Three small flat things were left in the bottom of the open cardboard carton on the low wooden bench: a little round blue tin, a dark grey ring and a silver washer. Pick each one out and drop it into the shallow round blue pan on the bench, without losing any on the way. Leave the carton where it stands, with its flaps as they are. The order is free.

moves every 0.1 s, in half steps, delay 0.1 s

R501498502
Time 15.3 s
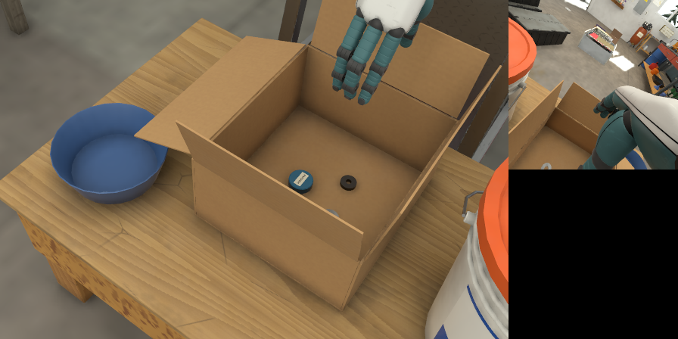C553 R547622381500600500441500419096t515488623i521606624m504606625r487607622e565476421

Rm500498500
Ri498500500m500481499r500489501
Ri496500500m500456485r500458494
Ri495500500m502444462r502436467
Rm502458456r503448447
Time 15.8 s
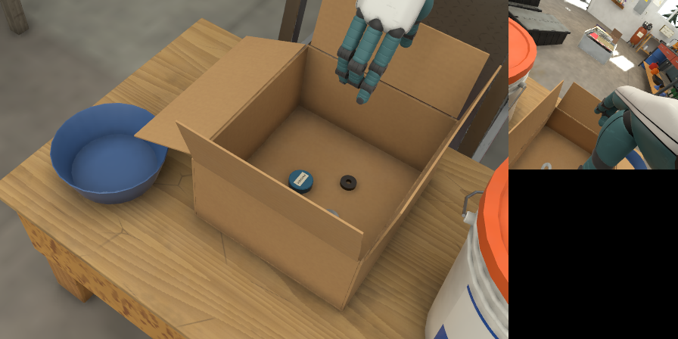C553 R548622381500600500441500419081t515488623i518606624m504562610r488564615e565477421

Ri498500500m502481468r502476456
Rr501496478
Rm500498493r500499493
Rt500501500i499499500m500500495r500500495
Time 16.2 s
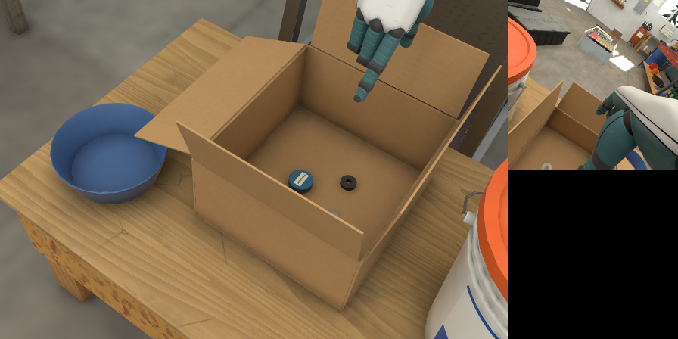C553 R548622381500600500441500419072t515488623i516605624m506543578r490539570e565477421

R498506504500504500500t500512501i499489501
R493522507501508502500t500514501
R488542511501514502500t500514499i500485496
R484560516501522502500t500511493i500487489
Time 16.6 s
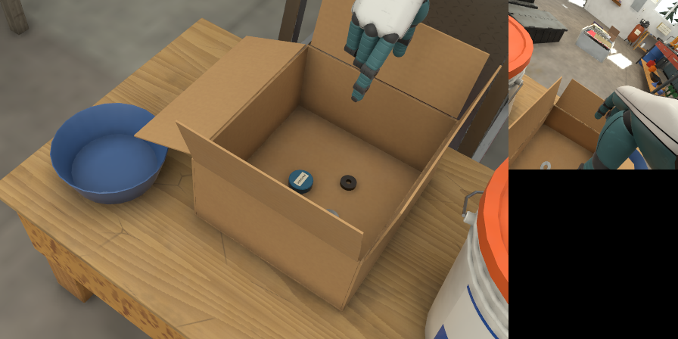C553 R546627382500600501437500422052t515501624i515592624m506544574r490540566e565481418

R480576520502528503500t500512485i501487485
R476588522502532503500i500496492
R473598524502534503500i500498495
R471602525502536503500t500502499i500497498r500500499
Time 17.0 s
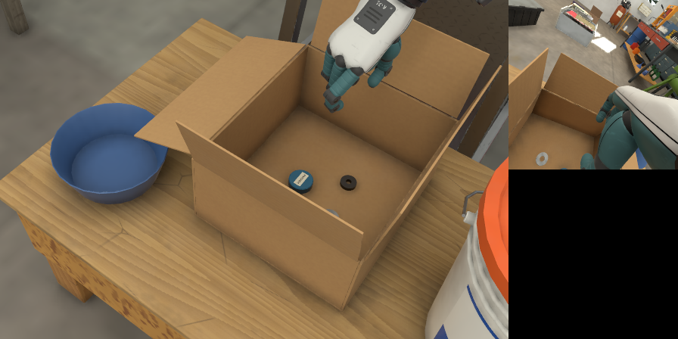C553 R541646386498600503421500439034t515513610i515581612m506544574r490540566e567499408

R473602527504536502500t499500499i500499498r501500500
R473606527504534502500t500500499r501500500
R475602523502532503500r500500501
R476602522504532502500r499500500
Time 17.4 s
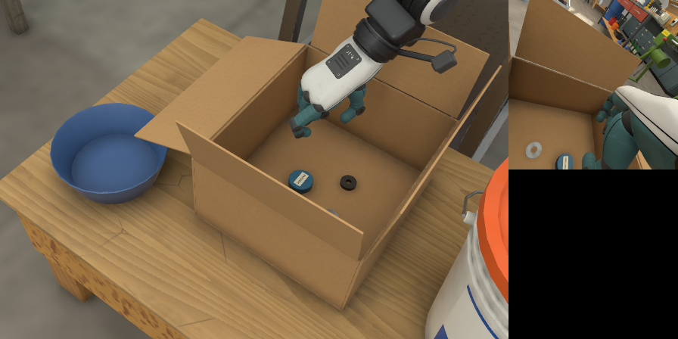C553 R535669392498600506408500461033t515514609i515580610m506544574r491540566e567522402

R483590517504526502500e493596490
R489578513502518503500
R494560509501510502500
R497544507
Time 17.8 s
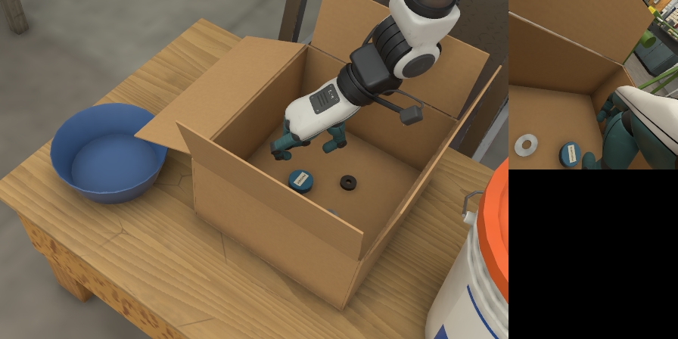C553 R532686395498600509403500475033t515514609i515580610m506544574r490540566e566540400

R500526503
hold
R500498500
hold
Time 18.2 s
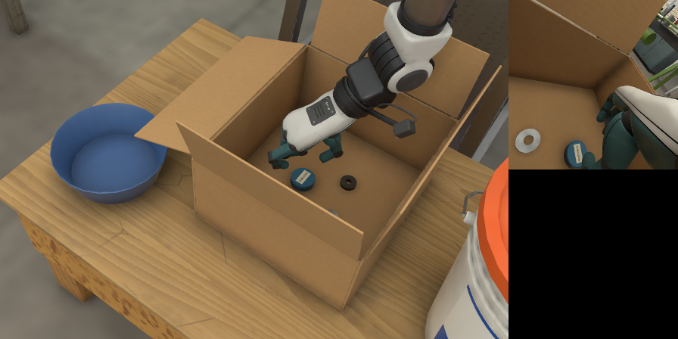C553 R532690395498600509403500475033t515514609i515580610m506544574r490540566e566543400

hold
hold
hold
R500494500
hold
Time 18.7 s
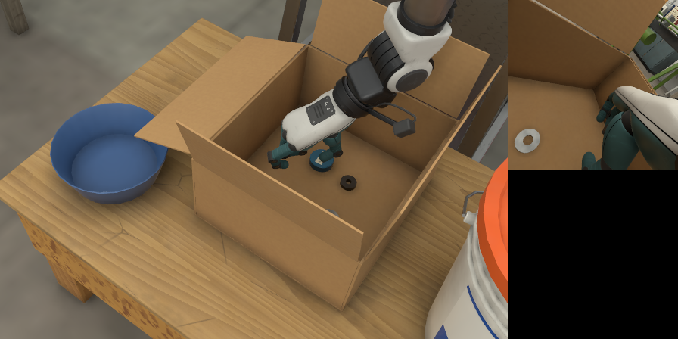C553 R532690395498600509403500475033t515514609i515580610m506544574r490540566e566543400

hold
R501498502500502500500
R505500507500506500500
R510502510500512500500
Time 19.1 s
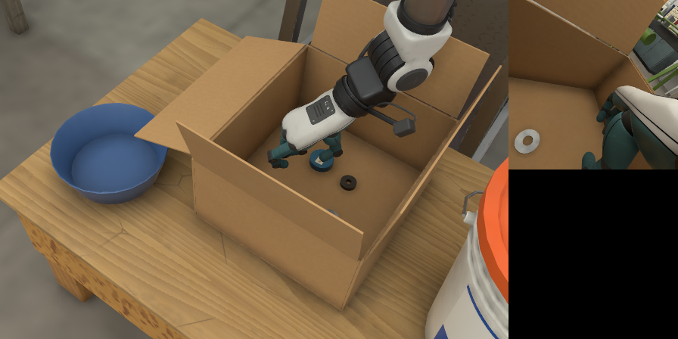C553 R532690395498600509403500476033t515514609i515580610m506544574r490540566e566543400

R513504515500518500500
R517508520500524500500
R519510526500528500500
R520512528500532500500
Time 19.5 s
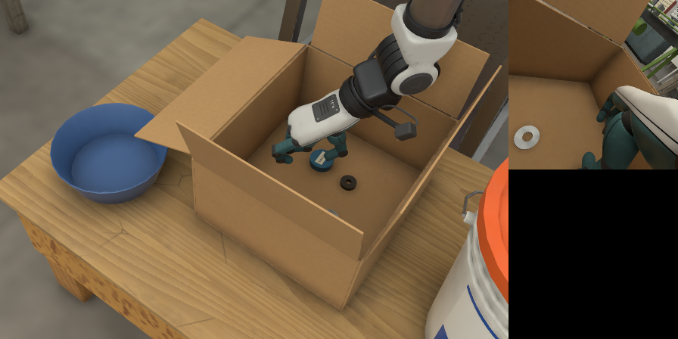C553 R535692398499600509400500490033t515514609i515580610m506544574r490540566e566545400

R523512528500534500500
R521512527500532500500
R521516527500528500500
R518520522500526500500
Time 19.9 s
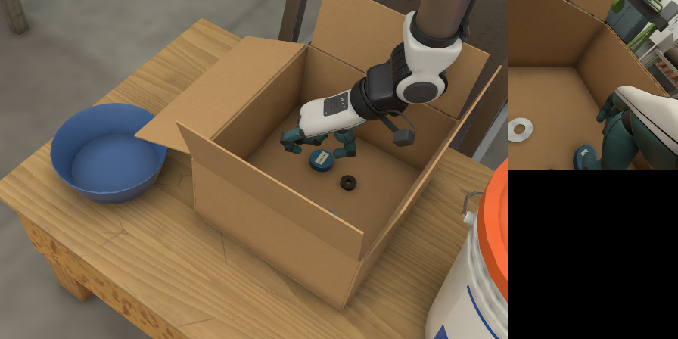C553 R539695404501600508401500514033t515514609i515580610m506544574r490540566e563549401

R513526518500520500500
R510530515500512500500
R505534511500506500500
R502532506
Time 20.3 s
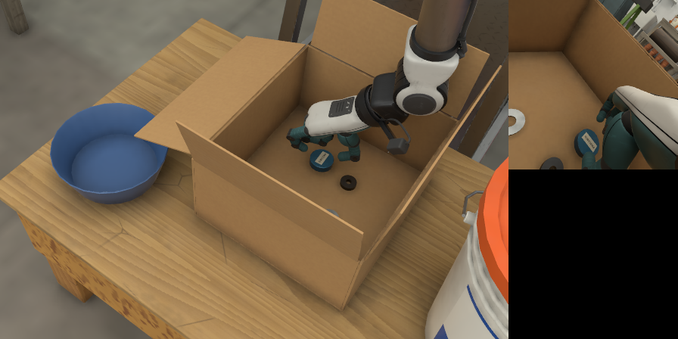C553 R542701408502600508404500527033t515514609i515580610m506544574r490540566e561556402

R501526504
R501516502500500500500
R500508500
hold
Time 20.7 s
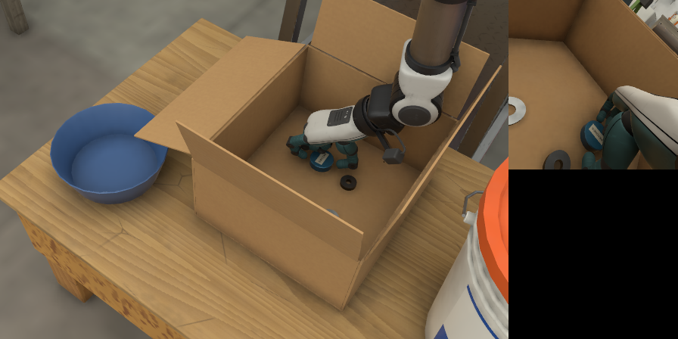C553 R542706408502600508404500527033t515514609i515580609m506544574r490540566e561560402

hold
Rt501505498i501495499
hold
Rt501505498
R501498502t501504499i501494499
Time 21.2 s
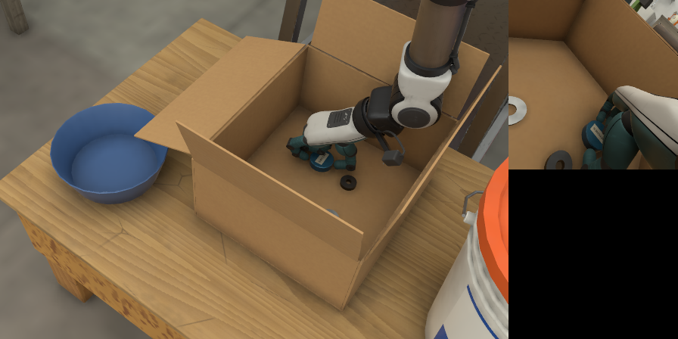C553 R542707408502600508404500527026t516518607i516575608m506544574r490540566e561560403

Rt501504500
Ri500495500
Rt500499500i500499500
Rt499501499i500497499m500500499r500500499
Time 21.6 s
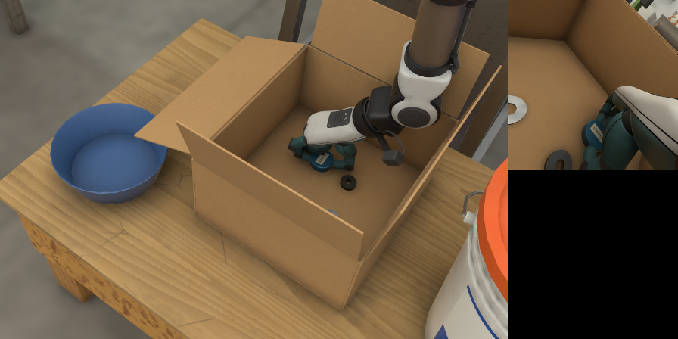C553 R542707408502600508404500527022t517520607i517572608m506544574r490540566e561560402

Rt500504499i501495498m500500497r501500497
Rt500506499i501495498
R500496500i501493498m500500497r500500497
R500490500t501507498m500500497r500500497
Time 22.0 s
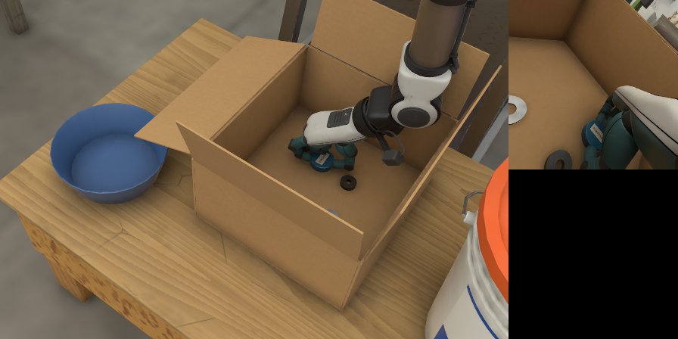C553 R542707408502600508404500527021t516521606i517571607m506544571r490540563e561560402

R500482500m500500497r500500497
R502480499m500500497r500500497
R500480497m500500497r500501497
R500476500
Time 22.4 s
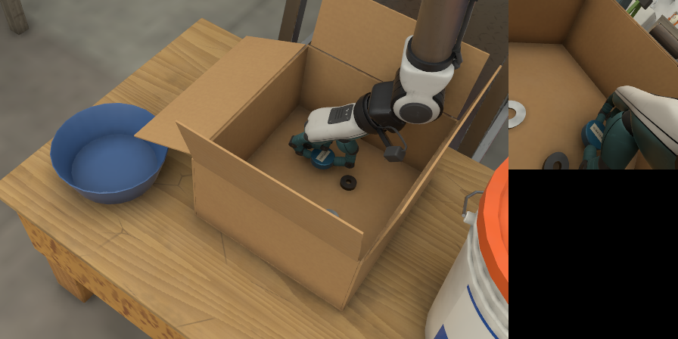C553 R542703408502600508404500527021t517522606i517571608m506544567r490540559e561557402

R499468498t499506499m501500497r500501498
R499460498
R499454498m500500497r500501498
R500456497
